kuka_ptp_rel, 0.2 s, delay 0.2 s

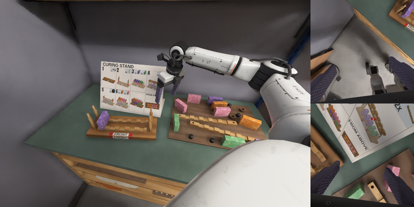R joints 83 66 -78 91 -98 85 23, 529 -403 145, 21 1 -98, 4 -100 0, 108. L joints 144 27 -127 73 -44 99 -146, 480 216 404, 0 0 -100, 0 -100 0, 128. Torso joints 386. Base. Head -36 40. Camera 139 -50 535, 62 -45 -64, -59 -81 0

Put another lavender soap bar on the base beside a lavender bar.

R: PTP_REL {A1 -1.57, A2 4.77, A3 0.51, A4 -1.09, A5 -0.07, A6 -1.62, A7 0.55}
